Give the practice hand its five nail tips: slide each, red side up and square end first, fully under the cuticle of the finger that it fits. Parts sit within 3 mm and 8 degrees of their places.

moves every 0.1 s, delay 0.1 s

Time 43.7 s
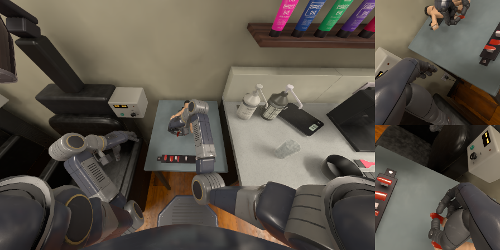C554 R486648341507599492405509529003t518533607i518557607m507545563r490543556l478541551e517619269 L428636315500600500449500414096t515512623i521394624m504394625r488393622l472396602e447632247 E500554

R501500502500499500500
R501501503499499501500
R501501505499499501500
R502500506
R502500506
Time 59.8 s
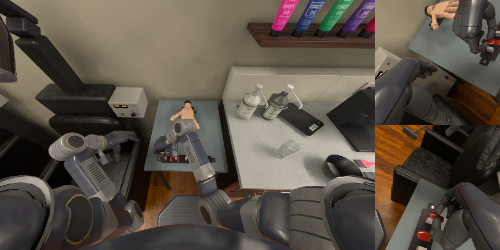C554 R470654313504599484401506513001t517534607i519555608m507544563r490542556l478541551e523626255 L428636316500600500449500414096t515512623i521394624m504394625r488393622l472396602e447632247 E500554

R501508499i500496498r500501499l500501500
R500510499500500499500
R500510499t501506496
R501508499
R501506499
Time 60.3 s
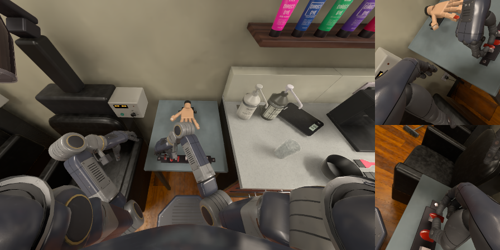C554 R470659313505599484401507512001t517534606i519556608m507544563r490543556l478542551e524626254 L428636316500600500449500414096t515512623i521394624m504394625r488393622l472396602e447632247 E500554

R501504499
hold
hold
hold
Rt500503499i500497499
Rt500500501i500499500
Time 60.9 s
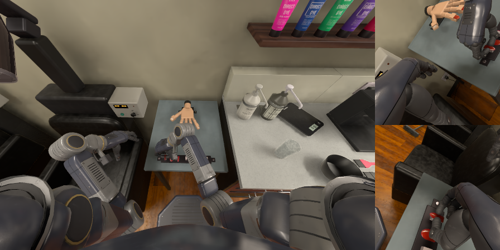C554 R470660313505599484401507512001t518535606i519556608m507544563r490543556l478542551e525626254 L428636316500600500449500414096t515512623i521394624m504394625r488393622l472396602e447632247 E500554

Rt500498500i500502500
Rt500497501i499503500
Rt500496500i499506500m500500501r500500501
Rt500498500i499506500m500499505r500499502l500500503
Rm500498507r500498506l500499504
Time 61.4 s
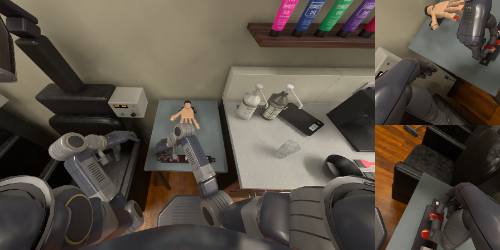C554 R470660313505599484401507512007t517531607i518561608m507544564r490543556l478542551e525626254 L428636316500600500449500414096t515512623i521394624m504394625r488393622l472396602e447632247 E500554

Rm500499507r500499504l500499504
Rm500500506r500497504l501497504
Rr500498504l501498503
R501498499l501499503e496498498
R501495499
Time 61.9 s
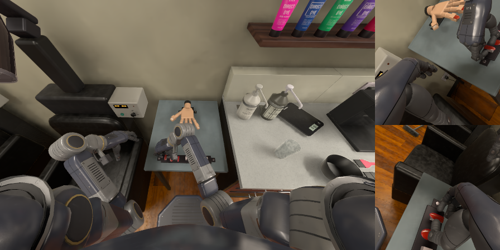C554 R470660313505599484401507512008t517531606i518564608m507543573r490539563l478539557e525626254 L428636316500600500449500414096t515512623i521394624m504394625r488393622l472396602e447632247 E500554

R500491499502499500500r500501501
R501489499504498501500r500501501l500500501
R501489498506497503500r500501501
R502491497507496503500
R502493497507495503500r500500501
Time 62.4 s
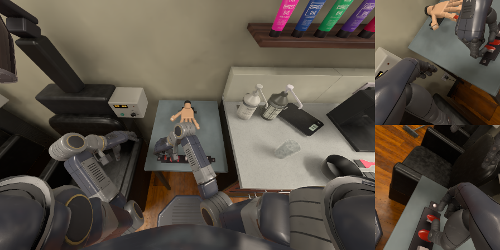C554 R470656313503600491401503510008t517531607i518564608m507543574r490540565l478539559e526627252 L428636316500600500449500414096t515512623i521394624m504394625r488393622l472396602e447632247 E500554

R501496498507495503500
R501498499505497503500
R501499499
R501500499501500500500
R501500499
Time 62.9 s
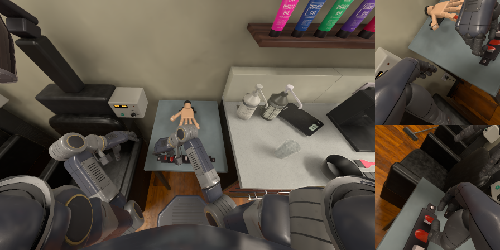C554 R470654313499600500400499504008t517531607i518564608m507543574r490540566l478539560e528628251 L428636316500600500449500414096t515512623i521394624m504394625r488393622l472396602e447632247 E500554

hold
R501501499
R501503499500501500500
R502506499500502500500
R502510499500503500500
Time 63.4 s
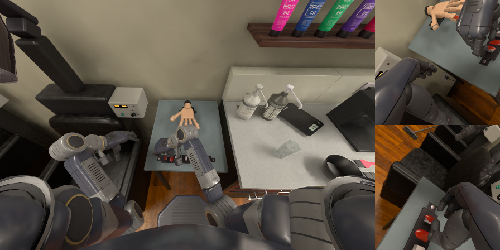C554 R470655313499600500400499504008t517531607i518564608m507543574r490540566l478539560e529628250 L428636316500600500449500414096t515512623i521394624m504394625r488393622l472396602e447632247 E500554

R501511499
R500509499
R501507500
R501504499
hold
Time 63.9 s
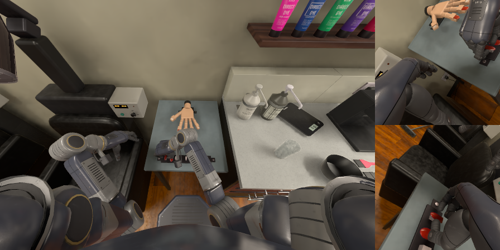C554 R470661313500600500400500507008t517531607i518564608m507543574r490540566l478539560e531629249 L428636316500600500449500414096t515512623i521394624m504394625r488393622l472396602e447632247 E500554

hold
hold
Rt500505500i501494500
hold
Ri501494500
Ri501494500
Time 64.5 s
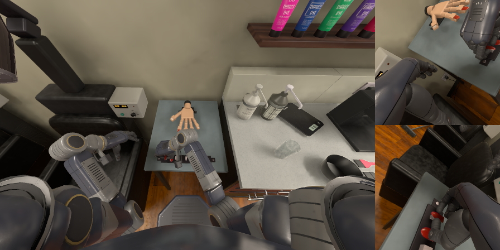C554 R470661313499600500400499507002t517534607i518559608m507543574r490540566l478539560e531629249 L428636316500600500449500414096t515512623i521394624m504394625r488393622l472396602e447632247 E500554

Rt500497499i500499499
Rt500500499i500497498r500500499l501500499
Rt501502498i500498498m500500497r500500497l501500497
Rt501504498i501496498
Rm500500497r500500497l501500497
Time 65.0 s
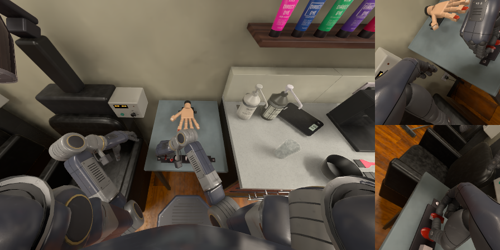C554 R470661313499600500400499507001t517534606i519556608m507543573r490540565l479539558e531629249 L428636316500600500449500414096t515512623i521394624m504394625r488393622l472396602e447632247 E500554

R501498499t500503499i501495498m500500497r500500497l500500498
R501495499m500500497l500501498
R501492499m500500497r500501498
R501490499
R500489499m500501498r500501498l500501499
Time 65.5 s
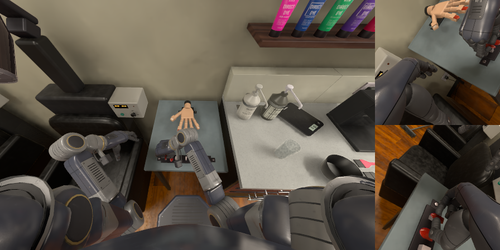C554 R470659313499600500400499507000t518534606i519556608m507543568r490540561l479540555e531629249 L428636316500600500449500414096t515512623i521394624m504394625r488393622l472396602e447632247 E500554

R500489500
R501492499
R501495499
hold
hold
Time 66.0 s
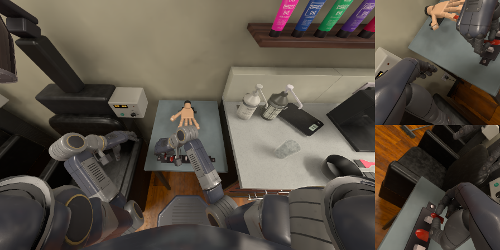C554 R470654313499600500400499507001t518534607i519555608m507544566r490541559l478541554e529628250 L428636316500600500449500414096t515512623i521394624m504394625r488393622l472396602e447632247 E500554

hold
R504496501
R509493504500499501500
R516490508500497501500
R524489511499495500500
R531489516498494500500
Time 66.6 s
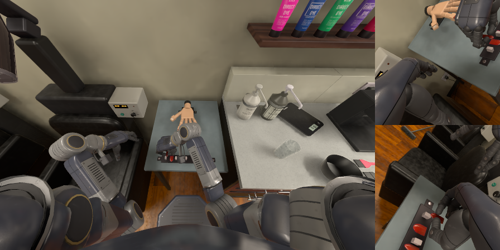C554 R475651316499600500400499504001t518534607i519555608m507544566r490541559l478541554e528628253 L428636316500600500449500414096t515512623i521394624m504394625r488393622l472396602e447632247 E500554

R536490520498493501500e489493521
R538493522499493501500
R538495523499493500500
R537497525498493500500
R535499527498493500500
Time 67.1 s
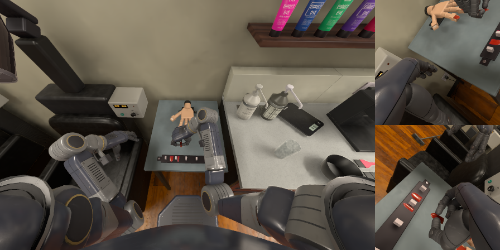C554 R493647326498600497400497493001t518534607i519555608m507544566r490541559l478541554e525624263 L428636316500600500449500414096t515512623i521394624m504394625r488393622l472396602e447632247 E500554

R529501526499494500500
R523502522499495500500
R515502516499496500500
R509501511500497500500
R504500505
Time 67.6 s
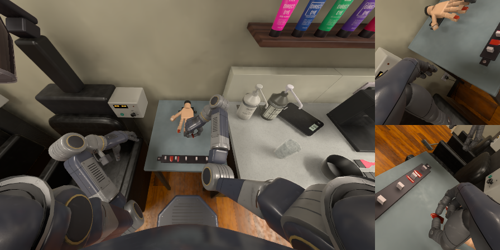C554 R507648339497600494402496482001t518534607i519555608m507544566r490541559l478541554e526619278 L428636315500600500449500414096t515512623i521394624m504394625r488393622l472396602e447632247 E500554

hold
hold
hold
hold
R500500500500500499500
R499501501
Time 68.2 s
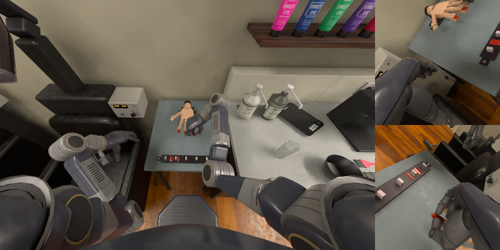C554 R508648340498600494402496481001t518534607i519555608m507544566r490541559l478541554e527618280 L428636315500600500449500414096t515512623i521394624m504394625r488393622l472396602e447632247 E500554

R499501503499500499500
R499501505499500498500
R499501506
R499501506
R499500506
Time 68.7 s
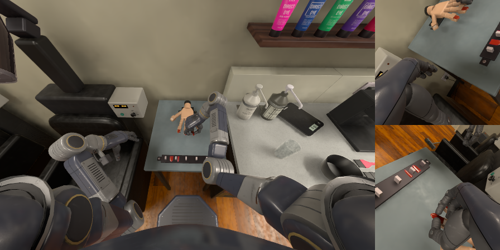C554 R507649343500600493402499481001t518534607i519555608m507544566r490541559l478541554e526616283 L428636315500600500449500414096t515512623i521394624m504394625r488393622l472396602e447632247 E500554

R500500505
R500500504
R500500503
hold
Rt498505497r500501499l500500499
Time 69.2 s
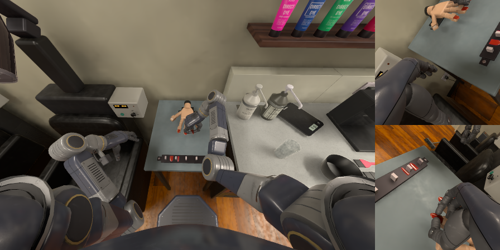C554 R507649345501600492402499480001t519534607i519555608m507544566r490541559l478541554e527615285 L428636316500600500449500414096t515512623i521394624m504394625r488393622l472396602e447632248 E500554

Rm500500499
Rm500501498r500501498l500501498
R501500500500500500500
hold
Rm500500499r499501499
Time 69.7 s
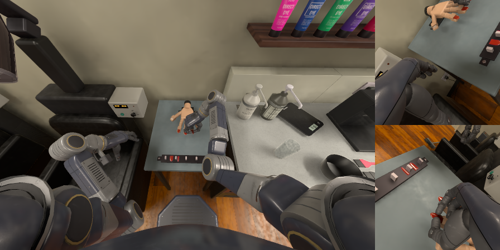C554 R507649345501600492402499480001t519534606i519556608m507545564r490542557l478542552e527615285 L428636316500600500449500414096t515512623i521394624m504394625r488393622l472396602e447632247 E500554

hold
R501500499
hold
hold
hold
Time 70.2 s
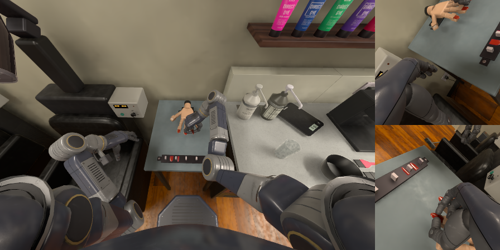C554 R507649345501600492402499481001t518534606i519556608m507545563r489543556l478542552e527615285 L428636316500600500449500414096t515512623i521394624m504394625r488393622l472396602e447632247 E500554

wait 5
Rt499503499i500497499
Rt500501500i500499500
Rt500499500i500501500
Rt500497501i500503500
Rt500496501i500504500
hold
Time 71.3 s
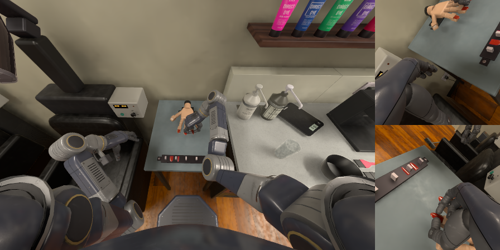C554 R507649345501600492402499481003t519533606i519558608m507545563r489543556l478542552e527615285 L428636315500600500449500414096t515512623i521394624m504394625r488393622l472396602e447632247 E500554

Rt500497500
hold
Rt499498500
R500499501t500501500
R500499501501500501500t500502500
R500499499
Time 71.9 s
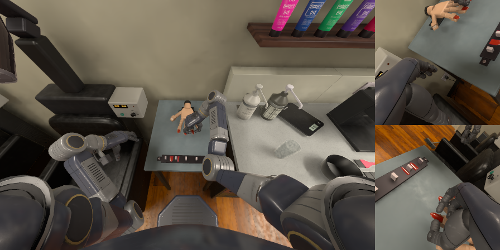C554 R507649345501600492402499480008t518530606i519560608m507545563r489543556l478542552e527615285 L428636315500600500449500414096t515512623i521394624m504394625r488393622l472396602e447632247 E500554

R501500495501501501500m500500501
R501500492503502502500t500501499
R501500491504503503500
R502501492504503503500t499501500i499501500m500499504r500499502l501498503
R501501494m500499507r500498506l500499503
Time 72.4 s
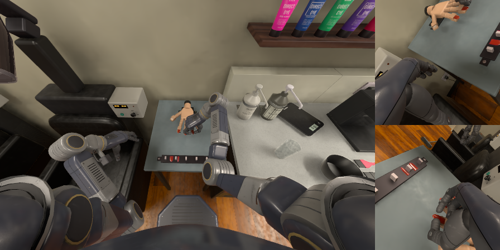C554 R507649343497600498401496484006t518532606i519560608m507545564r489543557l478542552e527618279 L428636315500600500449500414096t515512623i521394624m504394625r488393622l472396602e447632247 E500554

R501500497501500501500m500499507r500499505l501498505
Rm499500505l500500503
Rm499500503r500500502l500500503
Rr500500502l500500502
Rt500505500i501495500m500500502r500499504l501499503
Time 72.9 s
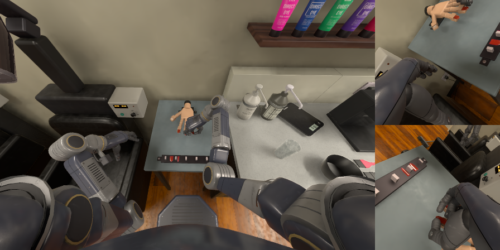C554 R507650342495600499401495484005t518533606i518561608m506544573r490541563l478540557e527619278 L428636315500600500449500414096t515512623i521394624m504394625r488393622l472396602e447632247 E500554

hold
Ri501494500
Rt500497500i501494500
Ri501495499
Rt500500499i500497498m500500499r500500499l500500499
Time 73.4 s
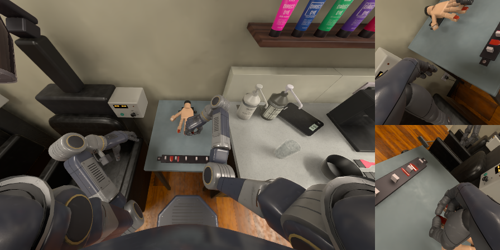C554 R507649342495600499401495484000t518535606i519554609m506544574r490540566l479539560e527619278 L428636315500600500449500414096t515512623i521394624m504394625r488393622l472396602e447632247 E500554

Rt500503498i500499497m500500498r500500498l500500498
Rt500505498i500498498m500500497r500500497l501500497
Rm500500497l501501498
Rr500501498
Rt500502500i501496499
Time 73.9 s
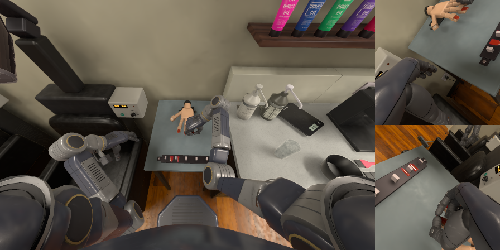C554 R507650342495600499401495484000t518536605i519553607m506544571r490540563l479540557e527619278 L428636315500600500449500414096t515512623i521394624m504394625r488393622l472396602e447632247 E500554

Rl500500499
hold
R500500499t500504499i500496498
hold
hold
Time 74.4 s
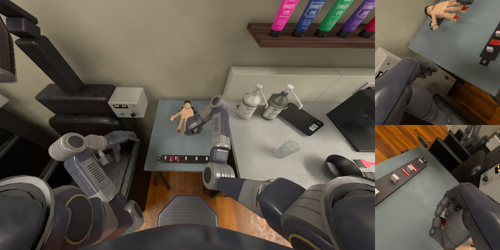C554 R507649342495600499401495484000t518536606i519552608m506544570r490541562l479540556e527619278 L428636315500600500449500414096t515512623i521394624m504394625r488393622l472396602e447632247 E500554

R500500500
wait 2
R499500501
R499500503
R499500506501501501500
R498499509
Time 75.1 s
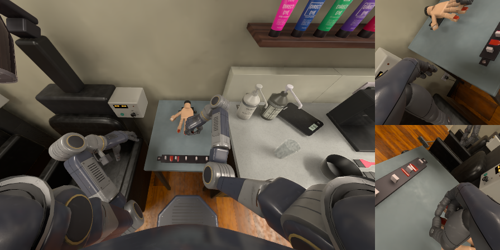C554 R506649343495600499401495484000t518536606i519552608m506544570r490541562l479540556e527619279 L428636316500600500449500414096t515512623i521394624m504394625r488393622l472396602e447632248 E500554

R498500512
R498500514
R498500515
R499500515
R499501509
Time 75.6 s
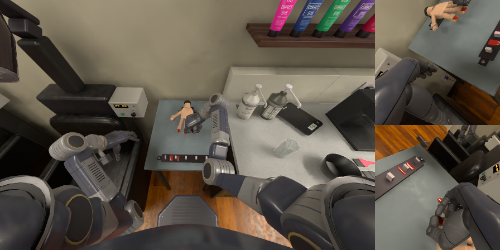C553 R506649347495600499401495484000t524535607i519553609m506544570r490541562l479540556e527617284 L428636316500600500449500414096t515512623i521394624m504394625r488393622l472396602e447632249 E500554

R500501504
R501501500
R501501497500500500500
R501501497
hold
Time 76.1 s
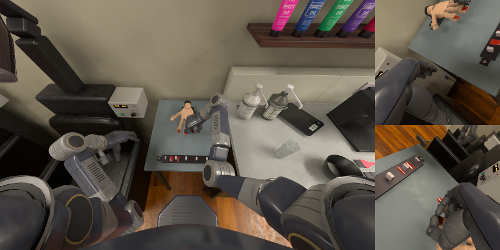C554 R506649345495600500401495485000t522535607i519554609m506544570r490541562l479540556e527618280 L428636316500600500449500414096t515512623i521394624m504394625r488393622l472396602e447632247 E500554

hold
R500501499
R500500499
hold
Rt499505498i501495497
hold
